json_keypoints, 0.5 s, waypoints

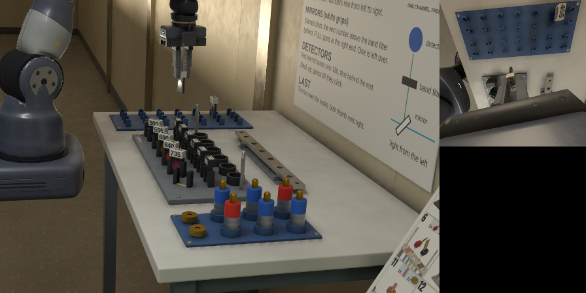R 442 192 160, 1 0 -100, 98 22 1, 15. Base. Camera 37 -1519 505, 28 91 -29, 96 -27 6
{"arm": {"points": [440.5, 191.5, 280.1, 424.7, 188.2, 159.9, 458.7, 195.8, 160.2]}, "base": [0.0, 0.0, 0.000]}

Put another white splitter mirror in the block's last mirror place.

{"arm": {"points": [401.8, -1.1, 280.5, 393.4, -6.2, 160.5, 411.3, 2.8, 160.5]}}
